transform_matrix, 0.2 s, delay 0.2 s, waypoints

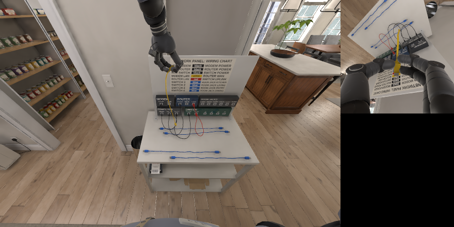R 713 -4 589, 29 -23 -93, 61 79 0, 6, tips 0 -16 158, 15 9 159, -15 16 160. Base. Head 0 42. Camera 140 -2 813, 74 0 -67, 0 -100 0
matrix: -0.736 0.610 0.293 0.713 0.564 0.792 -0.231 -0.004 -0.373 -0.005 -0.928 0.589; gripper: 0.006; thumb: 0.000 -0.016 0.158; index: 0.015 0.009 0.159; middle: -0.015 0.016 0.160
base: 0.000 0.000 0.000
head: 0.000 0.734

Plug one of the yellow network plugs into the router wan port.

matrix: -0.751 0.589 0.297 0.713 0.546 0.808 -0.222 0.016 -0.371 -0.005 -0.929 0.559; gripper: 0.000; thumb: 0.000 0.000 0.148; index: 0.015 -0.004 0.151; middle: -0.015 0.001 0.153
head: 0.002 0.733
